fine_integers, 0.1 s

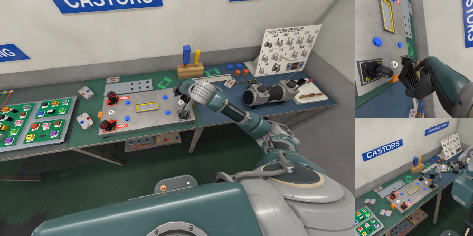R 537 -158 163, 32 -41 -85, 80 60 1, 36, tips 15 11 124, 15 80 125, 6 45 63, -10 43 56, -22 41 51. Base. Head -10 60. Camera 137 -16 657, 48 -8 -87, -17 -98 0
53705,-15848,16347,11738,23466,-3165,3635,1503,1110,12425,1501,8007,12545,627,4484,6299,-1009,4344,5561,-2178,4143,5081,0,0,0,-1751,10459

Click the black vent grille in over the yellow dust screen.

54578,-10374,16288,13112,22684,-3752,2086,1585,2386,12309,1598,6765,12426,628,4491,6299,-1023,4374,5536,-2102,4056,5150,16,-20,2,-1732,10445
